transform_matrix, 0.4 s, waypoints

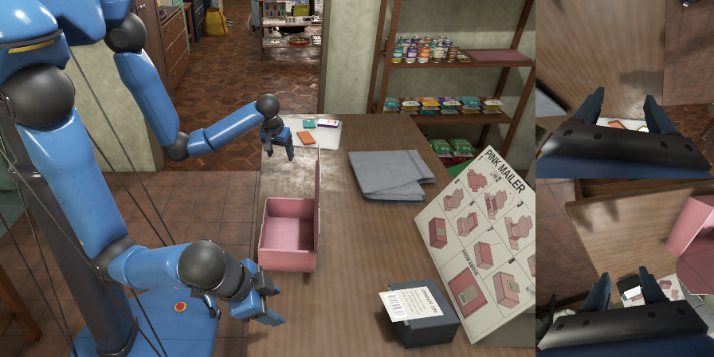R 487 -349 945, 49 28 -82, -15 96 24, 50. L 497 325 894, 17 29 -94, -91 41 -4, 70. Base. Camera 504 -820 1571, -4 83 -56, 100 3 -2
right matrix: -0.858 -0.146 0.493 0.487 -0.001 0.959 0.283 -0.349 -0.514 0.242 -0.823 0.945; gripper: 0.050
left matrix: -0.372 -0.912 0.173 0.497 -0.866 0.408 0.288 0.325 -0.333 -0.043 -0.942 0.894; gripper: 0.070
base: 0.000 0.000 0.000

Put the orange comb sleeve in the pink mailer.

right matrix: -0.858 -0.144 0.492 0.487 -0.002 0.960 0.278 -0.351 -0.513 0.238 -0.825 0.945
left matrix: 0.149 -0.988 -0.040 0.475 -0.933 -0.154 0.327 0.434 -0.329 -0.012 -0.944 0.878
